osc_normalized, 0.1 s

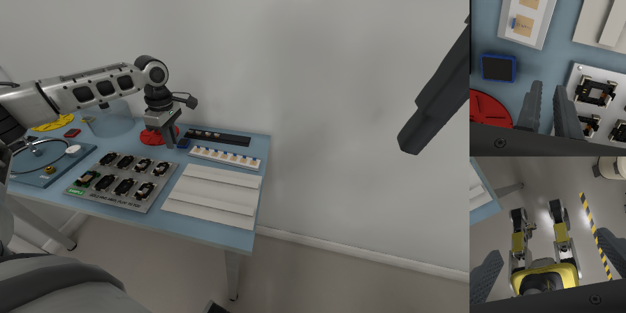R 267 -97 334, 0 0 -100, 0 -100 0, 110. L 438 401 63, -1 0 -100, -98 -20 1, 15. Base. Head 25 42. Camera 116 35 408, 67 31 -67, 42 -91 0

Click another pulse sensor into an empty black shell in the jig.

[0.000, 0.000, 0.000, 0.000, 0.000, 0.000, -1.00, 0.117, -0.063, 0.005, 0.000, 0.000, 0.000, 0.73, 0.000, 0.000, 0.000, 0.000, 0.000]
